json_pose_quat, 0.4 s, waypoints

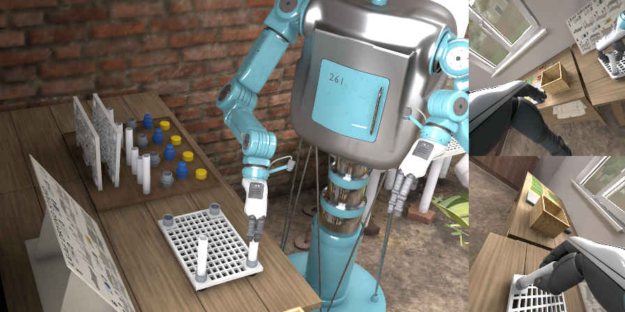R 520 -20 130, 0 -1 -100, 87 50 -1, 14, tips 16 28 125, 21 59 126, 4 56 126. L 387 272 310, 0 0 -100, -100 0 0, 96, tips 15 12 123, 21 -106 124, 4 -106 125. Base. Camera 1481 524 1037, -71 -46 -53, -58 81 7
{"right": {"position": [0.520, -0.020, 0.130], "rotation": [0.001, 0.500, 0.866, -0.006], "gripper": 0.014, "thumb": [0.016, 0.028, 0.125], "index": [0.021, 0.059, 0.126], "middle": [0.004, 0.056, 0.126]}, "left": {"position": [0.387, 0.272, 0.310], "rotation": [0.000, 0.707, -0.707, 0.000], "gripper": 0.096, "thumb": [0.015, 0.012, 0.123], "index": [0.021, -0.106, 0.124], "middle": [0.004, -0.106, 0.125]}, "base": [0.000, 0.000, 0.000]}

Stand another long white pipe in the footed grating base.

{"right": {"position": [0.520, -0.020, 0.119], "gripper": 0.000, "thumb": [0.017, 0.035, 0.123], "index": [0.021, 0.053, 0.124], "middle": [0.004, 0.055, 0.125]}}
